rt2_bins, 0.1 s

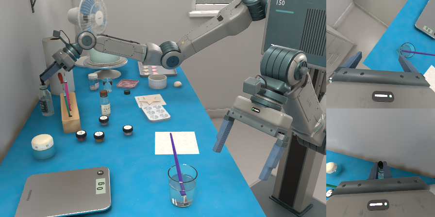R 868 -574 156, 82 -11 -57, -15 -99 -2, 14. L 732 240 177, 48 0 -88, 0 -100 0, 110. Camera 1172 546 542, -55 -71 -44, -79 61 0

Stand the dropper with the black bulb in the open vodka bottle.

0 128 128 128 128 128 128 228 128 128 128 128 128 128 0
